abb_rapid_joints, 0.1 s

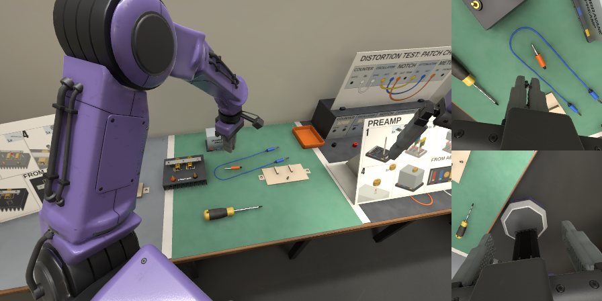R joints 146 23 59 83 101 117 -172, 477 -107 385, 0 0 -100, 0 -100 0, 94. L joints 151 4 -8 101 15 -57 98, 507 314 153, 1 0 -100, 100 3 1, 8. Torso joints 728. Base. Head 36 46. Camera 115 47 624, 56 41 -72, 59 -81 0
T_ROB_R: MoveAbsJ [146.1,23.1,58.6,82.7,100.7,116.5,-171.9], vmax, fine, tool0;
T_ROB_R: g_MoveTo 94.0;
T_ROB_L: MoveAbsJ [150.6,4.2,-7.8,101.3,15.3,-56.8,98.1], vmax, fine, tool0;
T_ROB_L: g_MoveTo 7.6;
Set_torso [728.3];
Set_base [0.0,0.0,0.0];
Set_head [35.9,45.8];

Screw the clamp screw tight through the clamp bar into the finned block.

T_ROB_R: MoveAbsJ [146.1,23.1,58.6,82.7,100.7,116.5,-171.8], vmax, fine, tool0;
T_ROB_L: MoveAbsJ [154.8,8.0,-17.3,106.7,14.8,-54.2,98.0], vmax, fine, tool0;
T_ROB_L: g_MoveTo 0.2;
